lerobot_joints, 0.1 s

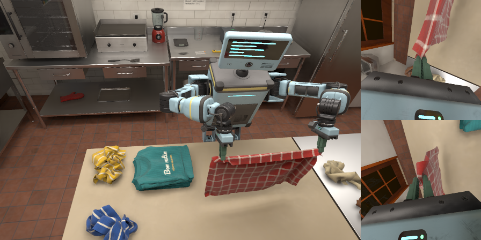R joints 127 41 -90 92 90 -91 -40, 556 -231 1235, 38 -1 -92, -92 0 -38, 12. L joints 130 42 -93 91 -87 89 -41, 555 239 1236, 38 0 -92, -92 1 -38, 2. Torso joints 490. Base. Camera 1151 -508 2004, -74 10 -67, 11 99 3
{"right_j1.pos": 127.4, "right_j2.pos": 41.0, "right_j3.pos": -89.8, "right_j4.pos": 91.6, "right_j5.pos": 90.3, "right_j6.pos": -91.0, "right_j7.pos": -39.7, "right_grip.pos": 11, "left_j1.pos": 130.0, "left_j2.pos": 42.1, "left_j3.pos": -93.5, "left_j4.pos": 91.5, "left_j5.pos": -87.4, "left_j6.pos": 88.9, "left_j7.pos": -41.0, "left_grip.pos": 2, "t1.pos": 490.3, "forward.pos": 0.0, "left.pos": 0.0, "turn_left.pos": 0.0}

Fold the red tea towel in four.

{"right_j1.pos": 125.9, "right_j2.pos": 42.3, "right_j3.pos": -89.9, "right_j4.pos": 94.6, "right_j5.pos": 89.7, "right_j6.pos": -90.3, "right_j7.pos": -37.9, "right_grip.pos": 6, "left_j1.pos": 128.7, "left_j2.pos": 43.8, "left_j3.pos": -93.7, "left_j4.pos": 95.1, "left_j5.pos": -88.1, "left_j6.pos": 87.8, "left_j7.pos": -39.1, "left_grip.pos": 0, "t1.pos": 490.2, "forward.pos": 0.0, "left.pos": 0.0, "turn_left.pos": 0.0}
